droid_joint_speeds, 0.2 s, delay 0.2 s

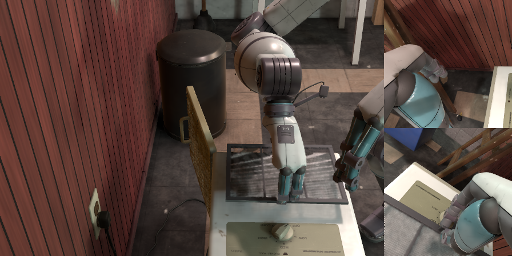R joints 71 32 -49 114 45 -71 7, 669 10 651, 1 3 -100, 63 78 3, 0, tips 22 49 152, 30 69 153, 6 69 153. L joints 94 52 -45 126 51 -97 55, 696 209 895, 0 0 -100, -100 0 0, 119, tips 22 14 152, 30 -130 154, 6 -130 154. Torso joints 268. Camera 1285 556 1436, -45 -66 -60, -81 59 -4

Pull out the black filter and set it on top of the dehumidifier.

[-0.04, -0.02, -0.02, -0.08, -0.04, 0.08, -0.04, 1.00, 0.000, 0.000, 0.000, 0.000, 0.000, 0.000, 0.000, 0.000, 0.000, 0.00, 0.00, 0.00, 0.00, 0.00, 0.00, 0.00, 0.00, 0.000, 0.000, 0.000, 0.000, 0.000, 0.000, 0.000, 0.000, 0.000, 0.000]
